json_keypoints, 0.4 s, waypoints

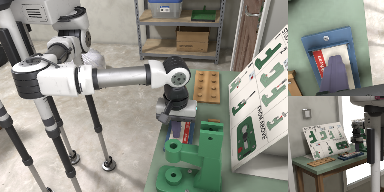R 679 -228 39, 2 0 -100, -100 -5 -2, 0. Camera 776 -755 596, -27 75 -60, 95 29 -8
{"arm": {"points": [676.6, -228.1, 159.4, 688.6, -227.7, 39.6, 668.7, -228.7, 39.2]}}

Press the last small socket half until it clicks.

{"arm": {"points": [677.9, -228.4, 155.4, 688.7, -227.8, 35.5, 668.7, -228.7, 35.4]}}
